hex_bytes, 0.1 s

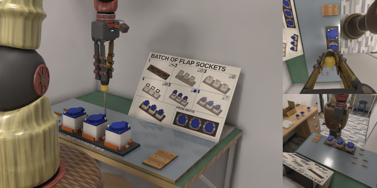R -111 304 1129, 0 100 0, -58 0 -82, 31. Camera 559, 1 31 95, 100 -5 0

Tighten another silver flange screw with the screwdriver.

7F97FE800800805A9ED61
